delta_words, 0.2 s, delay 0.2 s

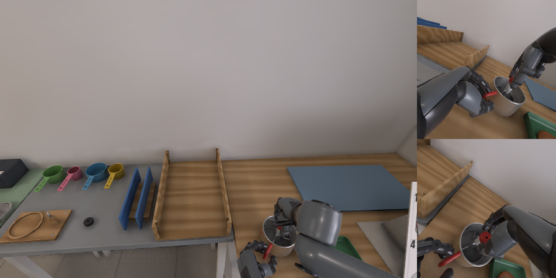R 224 559 326, 1 100 0, 14 0 99, 32, tips 17 22 124, 26 69 125, 6 71 125, -13 42 60. L 173 607 261, 71 50 50, 58 -1 -81, 18, tips 17 -30 123, 25 -64 125, 6 -64 124, -13 -40 67. Base. Camera 651, 0 59 81, 100 0 0

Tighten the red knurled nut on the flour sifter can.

R right 1 near 1 ccw 34 open 1t500500500i500501500m500501500r500499506 L right 0 open 1t500500500i500500500m500500500r500500500 B500500500
